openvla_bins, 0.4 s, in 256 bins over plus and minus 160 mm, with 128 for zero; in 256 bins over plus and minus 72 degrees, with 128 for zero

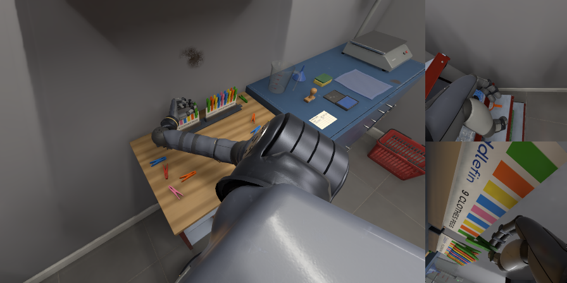R -86 -161 790, 83 -42 38, -56 -67 49, 6, tips 14 36 124, 23 58 125, 7 57 125, -10 43 56, -22 42 51. L -610 366 289, 0 62 79, 93 28 -22, 36, tips 15 -21 124, 24 -72 125, 6 -73 125, -10 -40 66, -21 -39 60. Base. Head -58 52. Camera 664, 0 -62 -79

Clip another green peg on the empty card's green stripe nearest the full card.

128 130 130 128 128 128 0 128 128 128 128 128 128 128 128 128 128 128 128 128 128 128 128 128 128 128 128 128 96 128 128 128 128 128 128 128 128 128 128 128 128 128 128 128 128 128 128 128 128
